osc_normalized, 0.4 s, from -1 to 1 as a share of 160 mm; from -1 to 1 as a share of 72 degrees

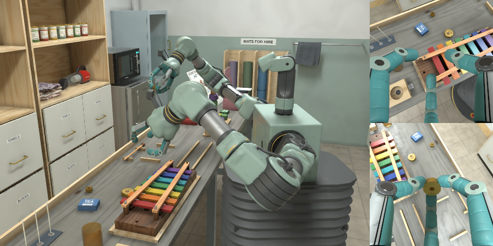R 489 -252 350, 53 52 -67, 37 -85 -37, 20, tips 0 -18 145, 17 9 146, -15 8 145. L 492 249 300, 52 -52 -67, -38 -85 37, 46, tips 0 31 146, 27 -15 146, -26 -16 146. Base. Camera 398 1229 665, -2 -95 -30, -100 2 -1

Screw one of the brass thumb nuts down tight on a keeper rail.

[0.002, -0.004, -0.002, 0.000, 0.000, 0.000, 0.93, 0.000, 0.000, 0.000, 0.000, 0.000, 0.000, 0.000, 0.000, 0.000, 0.000, -0.002, 0.000, 0.000, 0.000, 0.000, 0.36, 0.000, 0.000, 0.000, 0.000, 0.000, 0.000, 0.000, 0.000, 0.000, -0.005, 0.085, -0.077]
